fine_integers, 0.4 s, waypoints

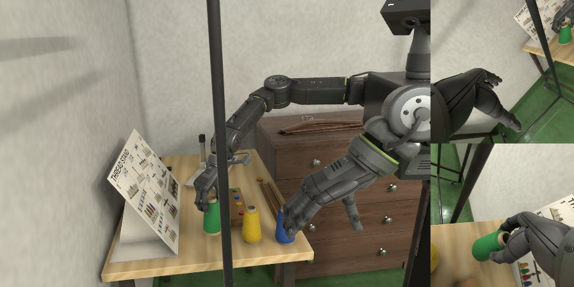R 594 57 119, 0 0 -100, 64 77 0, 38, tips 12 11 105, 20 61 105, 5 61 105, -8 34 51, -17 33 46. L 370 423 317, 0 0 -100, -100 0 0, 81, tips 13 10 103, 18 -89 104, 3 -90 105, -11 -90 102, -24 -88 86. Base. Camera 476 829 605, 11 -93 -35, -99 -10 -6
59366,5688,11917,10659,29530,0,3760,1244,1052,10457,2050,6083,10536,507,6063,10546,-824,3393,5144,-1732,3290,4629,36967,42271,31696,22184,-22188,8,8060,1261,1033,10331,1774,-8901,10426,334,-8950,10526,-1055,-9012,10209,-2367,-8785,8576,0,0,0

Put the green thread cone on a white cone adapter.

54558,-2177,15605,10658,29572,-50,2292,1336,2451,10251,1953,5377,10438,509,5357,10342,-820,3387,4891,-1757,3383,4338,36961,42234,31714,22201,-22193,10,8060,1260,1032,10330,1775,-8901,10427,334,-8950,10526,-1056,-9012,10209,-2368,-8785,8576,-16,-41,-1
